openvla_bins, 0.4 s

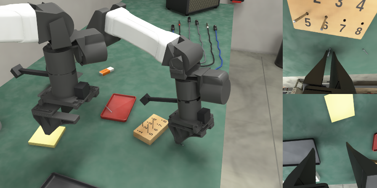R -206 64 623, 0 84 54, 26 -52 81, 75. L 104 125 716, 15 89 43, 66 -41 63, 13. Camera 523, 1 -82 -57

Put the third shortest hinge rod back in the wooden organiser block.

128 128 128 128 128 128 255 129 128 128 129 128 127 0
